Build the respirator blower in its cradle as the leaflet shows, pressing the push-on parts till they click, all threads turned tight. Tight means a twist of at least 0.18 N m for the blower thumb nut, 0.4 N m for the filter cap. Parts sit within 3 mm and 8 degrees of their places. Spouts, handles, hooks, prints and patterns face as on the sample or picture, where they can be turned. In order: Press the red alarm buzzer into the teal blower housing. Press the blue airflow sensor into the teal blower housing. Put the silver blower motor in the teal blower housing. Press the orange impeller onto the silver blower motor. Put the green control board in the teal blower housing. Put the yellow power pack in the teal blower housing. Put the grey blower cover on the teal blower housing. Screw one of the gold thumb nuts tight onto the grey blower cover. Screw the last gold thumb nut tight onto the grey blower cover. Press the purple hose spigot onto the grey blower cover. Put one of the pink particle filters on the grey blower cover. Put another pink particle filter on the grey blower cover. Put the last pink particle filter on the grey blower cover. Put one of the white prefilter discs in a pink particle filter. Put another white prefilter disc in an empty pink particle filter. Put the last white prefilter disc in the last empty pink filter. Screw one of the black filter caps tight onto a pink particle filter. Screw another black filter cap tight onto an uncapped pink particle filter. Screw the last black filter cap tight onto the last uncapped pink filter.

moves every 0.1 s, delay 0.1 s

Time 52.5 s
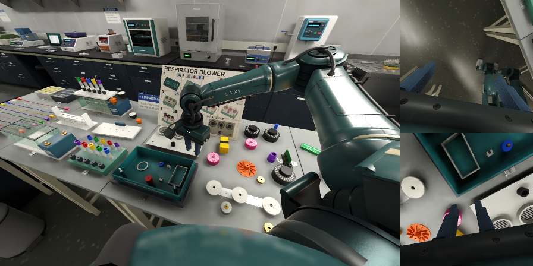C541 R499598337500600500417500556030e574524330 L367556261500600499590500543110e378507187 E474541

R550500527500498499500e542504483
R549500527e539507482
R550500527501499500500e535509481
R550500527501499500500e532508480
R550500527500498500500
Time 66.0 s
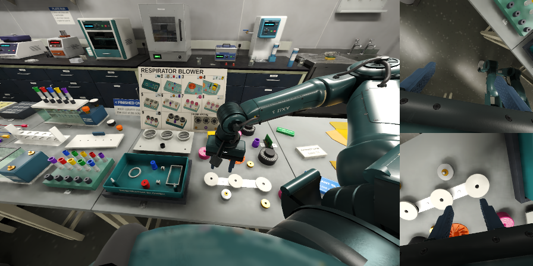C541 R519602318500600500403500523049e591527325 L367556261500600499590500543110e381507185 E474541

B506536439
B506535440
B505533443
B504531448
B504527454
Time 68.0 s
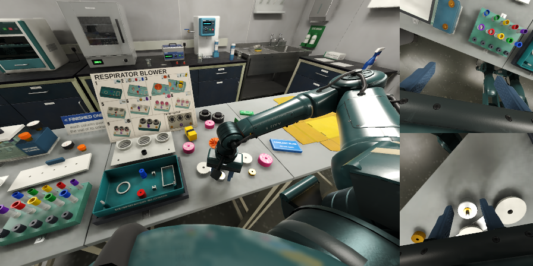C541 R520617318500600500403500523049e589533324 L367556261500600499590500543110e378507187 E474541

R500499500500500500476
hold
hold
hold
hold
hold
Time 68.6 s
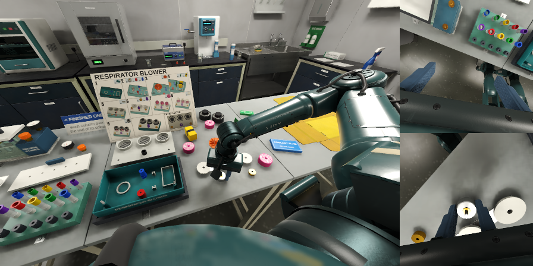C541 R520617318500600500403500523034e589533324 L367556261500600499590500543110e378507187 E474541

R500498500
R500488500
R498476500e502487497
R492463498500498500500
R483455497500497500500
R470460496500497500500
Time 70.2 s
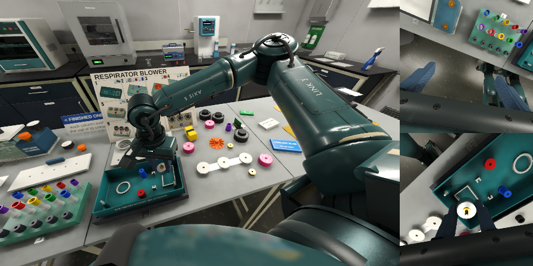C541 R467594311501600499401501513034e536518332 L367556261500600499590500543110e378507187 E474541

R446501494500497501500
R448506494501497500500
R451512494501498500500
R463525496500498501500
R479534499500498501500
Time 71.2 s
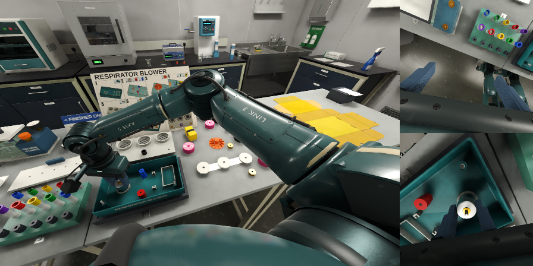C541 R432609307500600500400500506034e503533321 L367556261500600499590500543110e378507187 E474541

hold
hold
hold
R498500499
R497502499
R498504499
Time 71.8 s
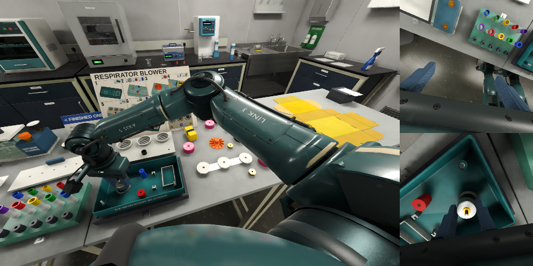C541 R432610307500600500400500506034e502534321 L367556261500600499590500543110e378507187 E474541

R500506500
R500506500
R500505500
R500505500
R500506500
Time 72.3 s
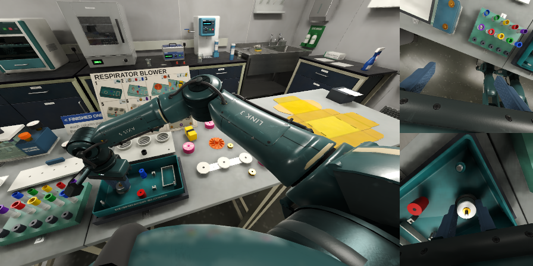C541 R432613307500600500400500506034e502535320 L367556261500600499590500543110e378507187 E474541

R500504500
hold
R500501500
hold
R500501500500500500510
R500501500500500500509
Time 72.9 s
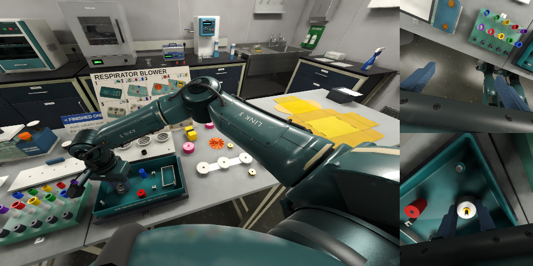C541 R432614307500600500400500506034e502536320 L367556261500600499590500543110e378507187 E474541

hold
hold
R500498500
R500489500
R502478502
R512470508500499500500
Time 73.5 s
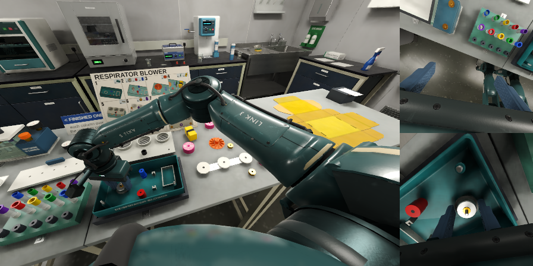C541 R432613307500600500400500506043e502535320 L367556261500600499590500543110e378507187 E474541

R523469514500497500489
R534479522500497500500
R540492527500498500500
R544500530500498500500
R544500530500498500500
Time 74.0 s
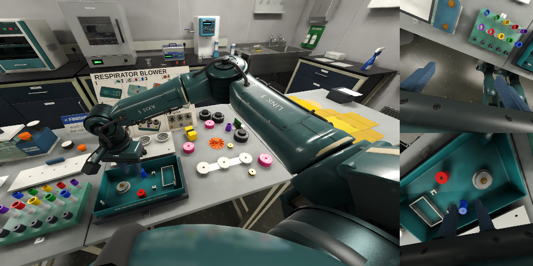C541 R445601316500600500400500503032e517527328 L367556261500600499590500543110e378507187 E474541

R544500529500497500500e544495512
R544500529500497499500e545496509
R544500530500498499500e543497506
R545501530500498499500
R545501529500498500500
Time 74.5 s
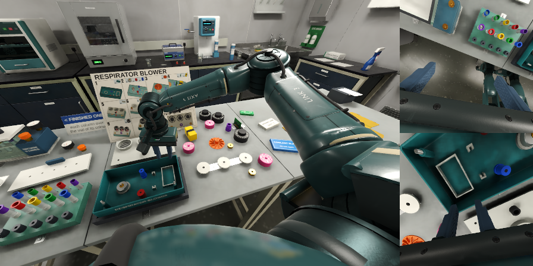C541 R472601333500600500400500498032e546525335 L367556261500600500590500543110e378507187 E474541

R544500529500498500500
R544500530500498499500
R544500530500497499500
R544500529
R544500529500498500500
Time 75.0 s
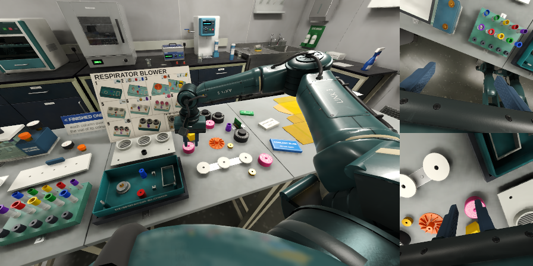C541 R494601347500600500400500493032e565526333 L367556261500600500590500543110e378507187 E474541

R545500530500498500500e531501490
R544501529500498499500
R537508525500498499500
R529516519500498500500
R517517512
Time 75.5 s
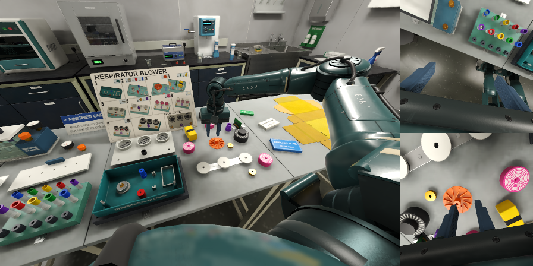C541 R516602362500600499401500490032e580528328 L367556261500600499590500543110e378507187 E474541

R507513505
R501507500
hold
R499500500
hold
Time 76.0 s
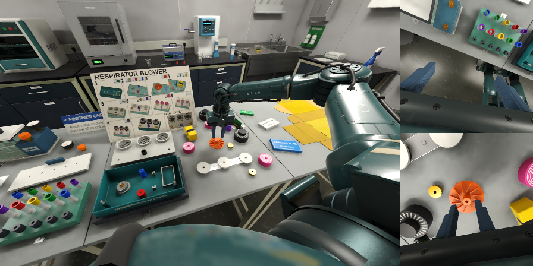C541 R521608365500600499401500489032e582531328 L367556261500600499590500543110e378507187 E474541

hold
hold
R500510499
R500519497
R500520498
R500514499
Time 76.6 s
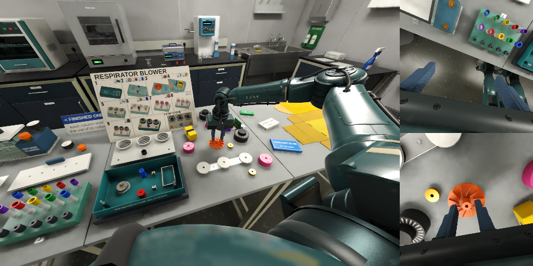C541 R521614364500600499401500489032e582534328 L367556261500600499590500543110e378507187 E474541

R500507500
R500503500
hold
R500500500501500500477
hold
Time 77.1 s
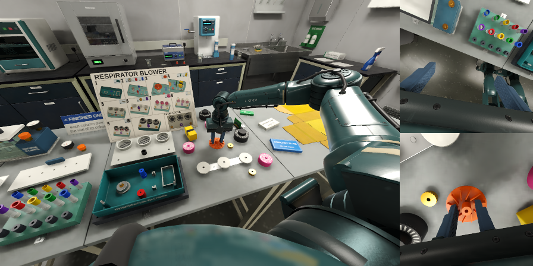C541 R521616364500600500401500489026e581534329 L367556261500600499590500543110e378507187 E474541

R500500500500500500500
hold
R500498500
R500489500
R498477499
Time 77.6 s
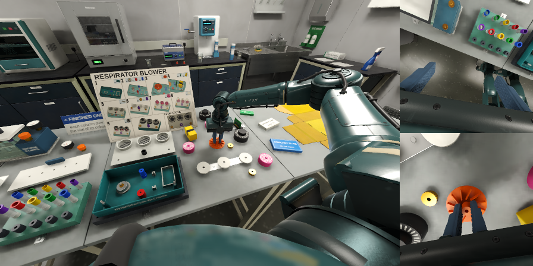C541 R521615364500600500401500489016e581534329 L367556261500600499590500543110e378507187 E474541

R492464494500498500500
R483458489500497500500e495481500
R472466482500497500500e487480503
R462479475e478486507
R457491471499498500500
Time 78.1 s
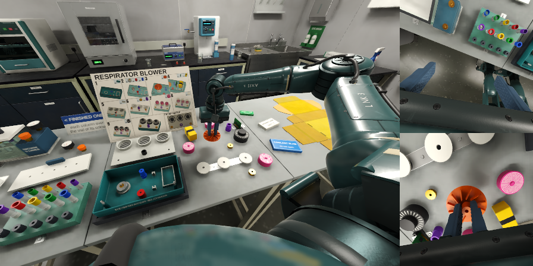C541 R509597357500600500401500485016e577526329 L367556261500600499590500543110e378507187 E474541

R455497471499497500500
R455500471500497500500
R455501470500498500500
R455500470500498500500
R455500471500498501500e458494503
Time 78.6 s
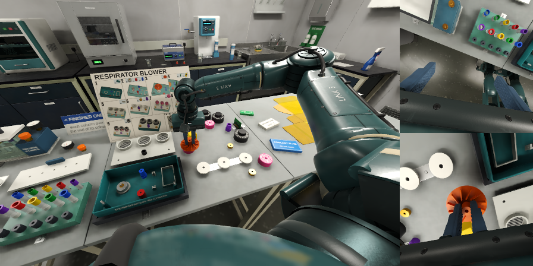C541 R488597343501600500402501481016e562524333 L367556261500600499590500543110e378507187 E474541

R454500471500498501500e457496501
R455500471500498500500e455499499
R456500470500498500500e455500496
R455500470500498501500e455501493
R455500471500497501500e455502490
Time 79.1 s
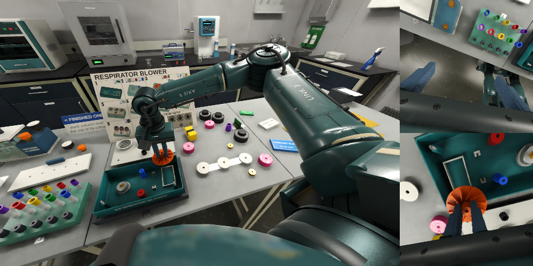C541 R461597326500600500403500477016e533523333 L367556261500600499590500543110e378507187 E474541

R455500471
R456500470500498500500
R456500471500498500500
R460504474500498501500
R466507477500498501500
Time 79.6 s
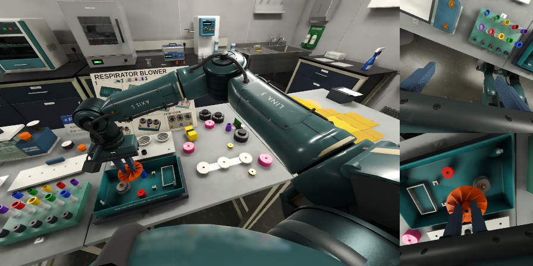C541 R437597310501600500404501473016e509525324 L367556261500600499590500543110e378507187 E474541

R480511487
R493513496
R500510501
R500506500
R500503500
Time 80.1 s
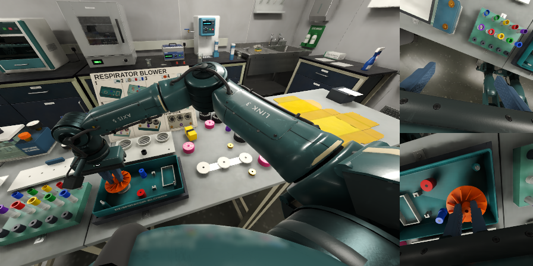C541 R432602307500600500404500472016e503529321 L367556261500600499590500543110e378507187 E474541

hold
hold
R501503500
R501507500
R501507501
R500504501
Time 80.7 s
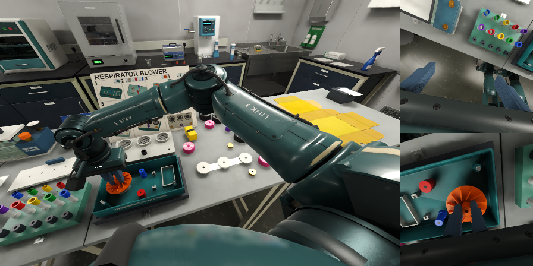C541 R432604307500600500404500472016e503530321 L367556261500600499590500543110e378507187 E474541

hold
R499501499
hold
R500500499
R501500499
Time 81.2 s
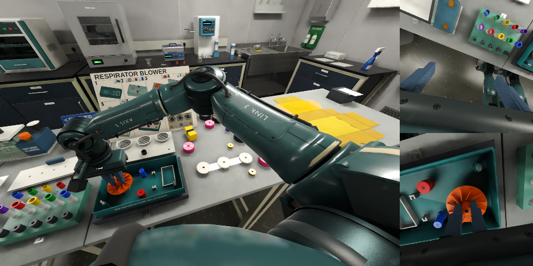C541 R432605307500600500404500472016e503531321 L367556261500600499590500543110e378507187 E474541

R502500500
R501500501
R500500502
hold
R499500501
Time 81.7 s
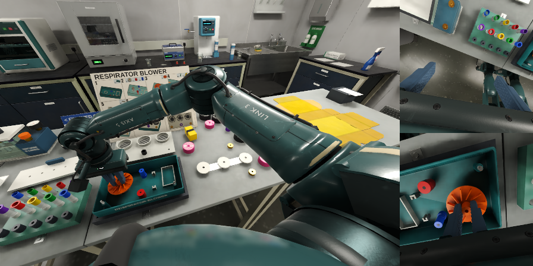C541 R432605307500600500404500472016e504531321 L367556261500600499590500543110e378507187 E474541

R499501500
R500502499
hold
R500501500
hold
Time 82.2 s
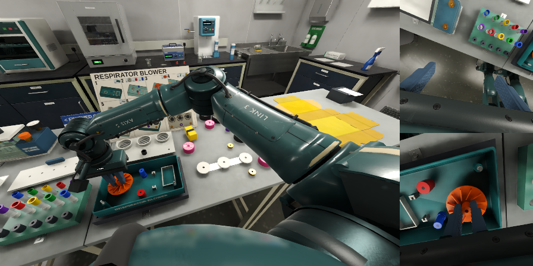C541 R432606307500600500404500472016e503531321 L367556261500600499590500543110e378507187 E474541

hold
R500505500
R500510500
R500512500
R500511500
R500515500
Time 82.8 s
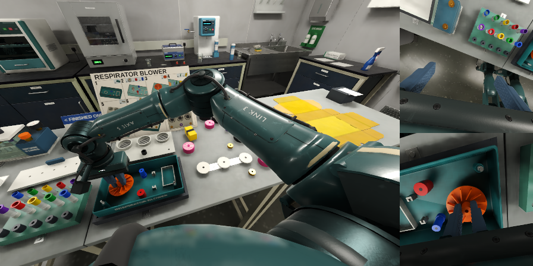C541 R432608307500600500404500472016e503532321 L367555261500600500590500543110e378507187 E474541

R501518500
hold
R501518500
hold
hold
R501509500
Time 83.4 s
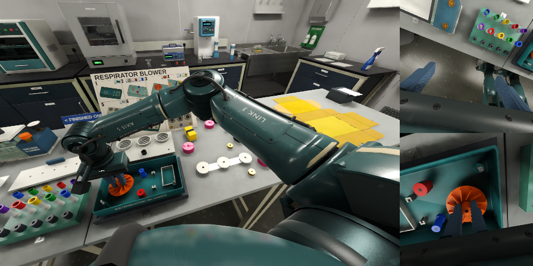C541 R431608307500600501404500472016e502533321 L366556261500600500590500543110e378507188 E474541

R500502500499499499510
R500500500499499499508
hold
hold
hold
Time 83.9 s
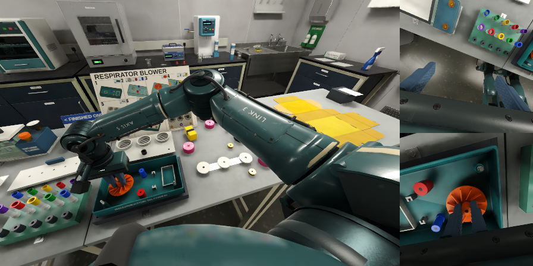C541 R432608307500600500404500471016e503532321 L367555261500600499590500543110e378507187 E474541

hold
hold
hold
R501498500
R501488501
R504477503
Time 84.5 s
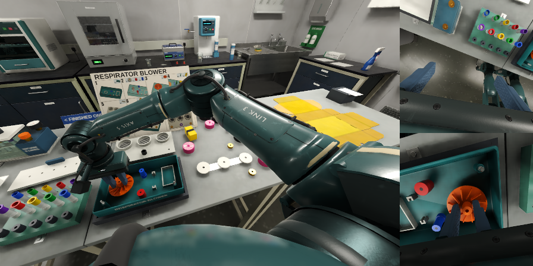C541 R432607307501600500404500471024e503532321 L367556261500600499590500543110e378507187 E474541

R516473512
R530476523500499500500
R539486530
R542496533500499500500
R544500534500499500500
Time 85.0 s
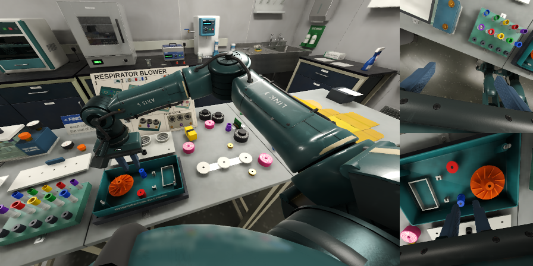C541 R448596319500600500405500470024e520525329 L367556261500600499590500543110e378507187 E474541

R544500534500498500500
R544500534e544496510
R544501534500499499500
R544500534
R545501534500499499500
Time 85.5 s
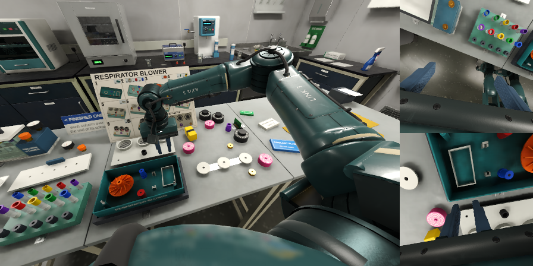C541 R470597335500600500405500468024e540524334 L367556261500600500590500543110e378507187 E474541

R544500534500499500500
R544500534500499500500
R544500534500499500500
R544500534
R544500533500499499500e530501493
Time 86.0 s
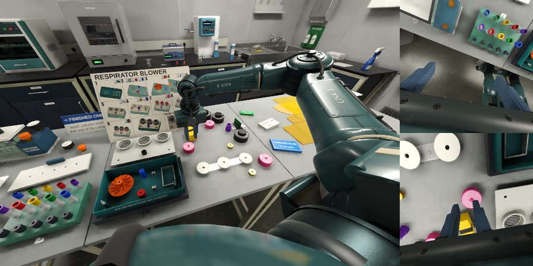C541 R493597354499600499406499466024e563526334 L367556261500600499590500543110e378507187 E474541

R544500534e528501492
R544500534501499500500e524503493
R545501534
R544500534500498500500
R544500534
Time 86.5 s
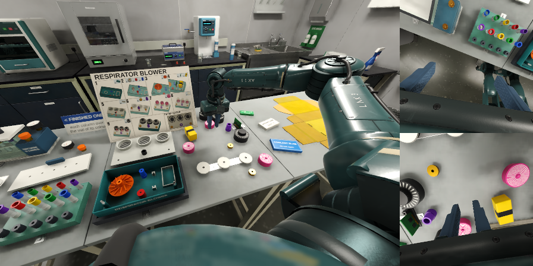C541 R518597372500600500407499465024e577528330 L367556261500600499590500543110e378507187 E474541

R544500533
R544500533501499499500
R544500534
R542501533500499500500
R538508529500499500500
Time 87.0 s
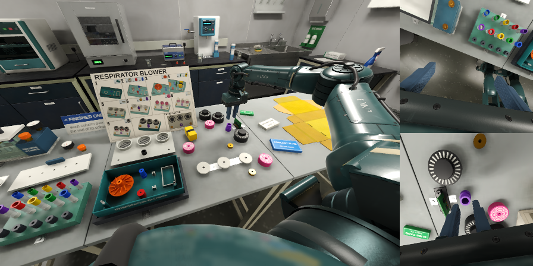C541 R544597392500600499407499462024e582532328 L367556261500600500590500543110e378507187 E474541

R531515524
R518516515501499499500
R507514506
R501508501
hold
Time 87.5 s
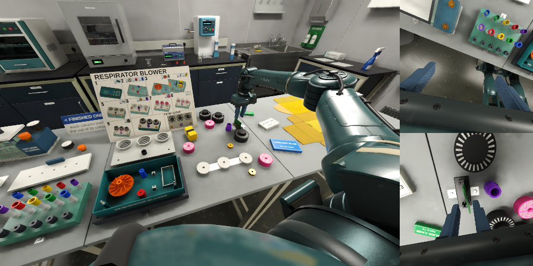C541 R553604398500600500408500461024e580536330 L367556261500600499590500543110e378507187 E474541

hold
hold
R500509498500499500500e501500499
R500518497e500503500
R500519497
R500514499500499500476
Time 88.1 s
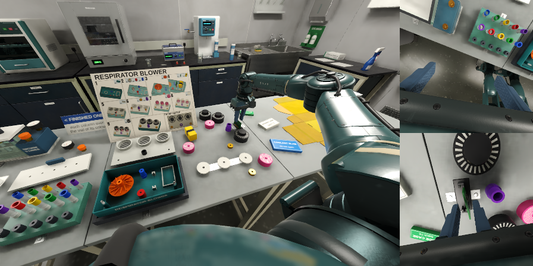C541 R553609397500600500408500460024e579537330 L367556261500600499590500543110e378507187 E474541

R500508500
hold
hold
hold
hold
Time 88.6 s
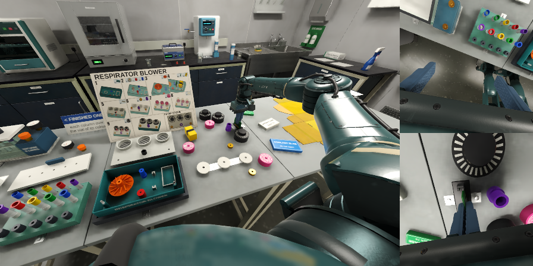C541 R553611397500600500409500460002e579538330 L367556261500600499590500543110e378507187 E474541

R500498500
R500488500
R499477499500498500500
R496467497500487500500
R492464493500475500500
R484469485500470500500
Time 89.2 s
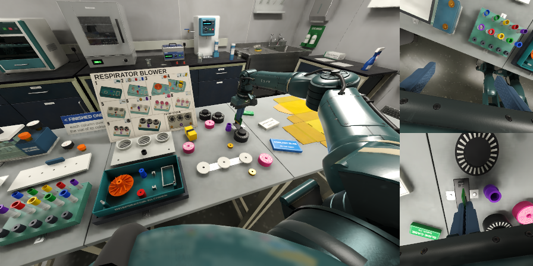C541 R551600397500600500415500448002e582533328 L367556261500600499590500543110e378507187 E474541

R477479478500469500500
R469489472500469500500
R464496468499469500500
R461500466499469499500e499496500
R460501465500469500500e498494500
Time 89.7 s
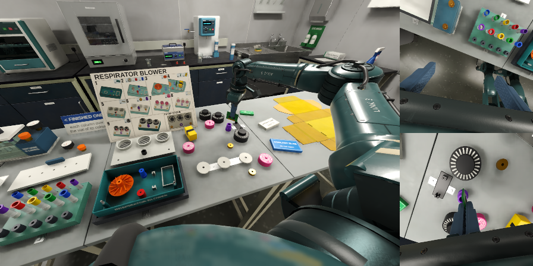C541 R538592385500600500452500412002e585530326 L367556261500600499590500543110e378507187 E474541

R461501465500469500500
R461500464499469500500
R460499465499469500500
R461500465499469500500
R460501464500469500500
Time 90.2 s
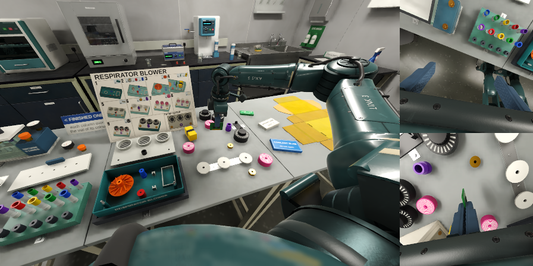C541 R515593364501600500515500401002e579528329 L367556261500600499590500543110e378507187 E474541

R461501465500469500500e477495508
R461500465500469500500e474495508
R461499465499469501500e471497508
R461500465499469500500e469496507
R461500465500469500500
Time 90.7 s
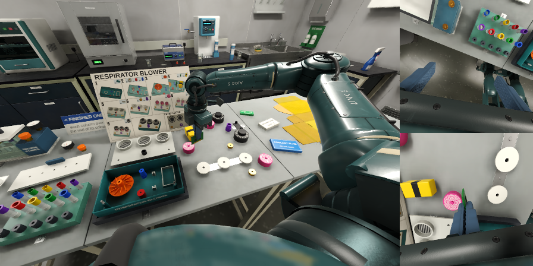C541 R496593347500600500563500422002e568526332 L367556261500600499590500543110e378507187 E474541

R460500464500469500500
R460500465500469501500
R461500465500469501500
R462501465500469500500
R462501466500470500500
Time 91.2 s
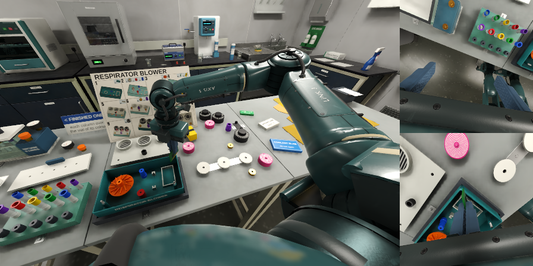C541 R472593326500600500597500476002e543526335 L367556261500600499590500543110e378507187 E474541

R464503468500470500500
R473512476500472500500e468506495
R484521486500476500500e480509497
R493521494500485501500
R498516498500494501500
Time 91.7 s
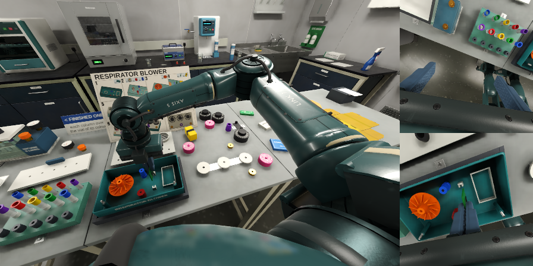C541 R458599313500600500597500526002e529530333 L367556261500600499590500543110e378507187 E474541

R500510500500498500500
R500506500
hold
hold
hold
